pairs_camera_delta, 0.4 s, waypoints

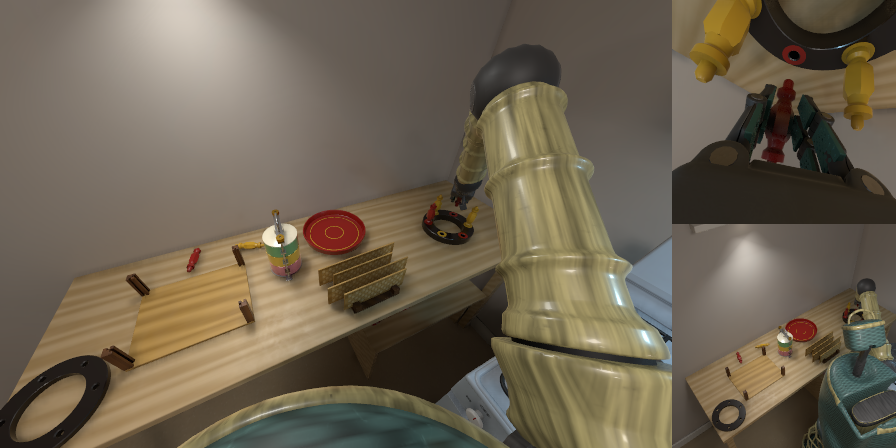R 560 -119 1014, 38 16 91, -85 -34 41, 31. Base. Head -8 40. Camera 699, 0 -76 -64

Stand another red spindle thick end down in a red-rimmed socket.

position x=+0 y=+15 z=+12 rotation rx=+0.1 ry=+0.0 rz=-0.1 grip=-9 | base forward=+0 left=+0 turn_left=+0.0
